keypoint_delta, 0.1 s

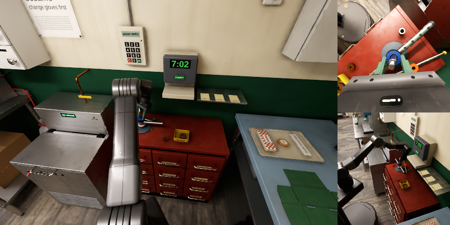R -193 647 778, -24 94 -25, -73 0 68, 38. Base. Camera 756, 0 62 79, 100 0 0

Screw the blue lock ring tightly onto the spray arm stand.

R512500480451500528505500541 B500500500
